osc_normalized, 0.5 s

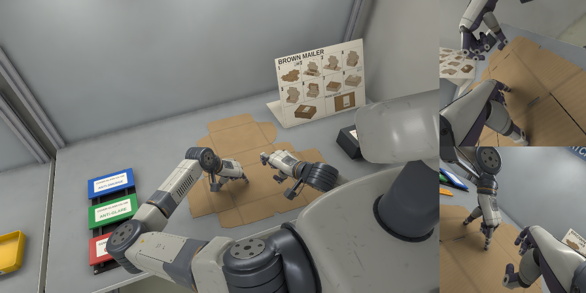R 457 -13 87, 40 15 -90, 85 31 43, 27, tips 16 17 106, 16 76 108, 6 43 74, -10 40 66, -22 39 59. L 497 110 13, 9 1 -100, 4 100 1, 72, tips 16 12 123, 15 -105 124, 6 -43 75, -10 -40 66, -21 -38 60. Base. Camera -62 303 868, 65 -18 -74, -33 -94 -5

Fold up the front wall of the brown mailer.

[-0.029, -0.002, 0.046, -0.007, 0.021, 0.038, 0.43, 0.000, 0.000, 0.000, 0.000, 0.000, 0.000, 0.000, 0.000, 0.000, 0.000, 0.000, 0.000, 0.000, 0.000, 0.000, 0.000, 0.000, 0.000, 0.000, 0.000, 0.000, -0.18, -0.008, 0.003, 0.005, 0.000, 0.000, 0.000, 0.000, 0.000, 0.000, 0.000, 0.000, 0.000, 0.000, 0.000, 0.000, 0.000, 0.000, 0.000]
